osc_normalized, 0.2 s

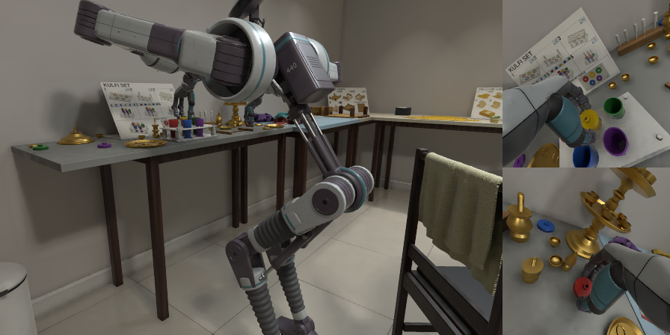R 722 -690 841, 1 -1 -100, 83 -56 2, 47, tips 21 24 153, 34 91 155, 9 90 155. L 642 -77 930, 0 1 -100, -100 3 0, 46, tips 21 -23 153, 34 -89 154, 9 -90 154. Base. Camera -550 932 1047, 60 -77 -24, -79 -61 0

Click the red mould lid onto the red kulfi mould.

[-0.001, 0.003, -0.001, 0.000, 0.000, 0.000, 0.45, 0.002, 0.006, -0.005, -0.002, 0.007, -0.005, 0.000, -0.011, -0.006, -0.002, 0.004, -0.010, 0.000, 0.000, 0.000, 0.47, 0.000, 0.000, 0.000, 0.000, 0.000, 0.000, 0.000, 0.000, 0.000, 0.000, 0.000, 0.000]
